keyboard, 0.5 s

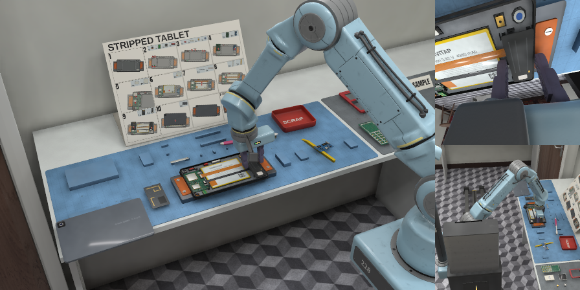R 63 841 1038, 9 100 -2, 92 -7 39, 35. Base. Camera 877, -1 60 80, 100 2 0

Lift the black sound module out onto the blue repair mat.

> a1 f1 w1 i2 j1
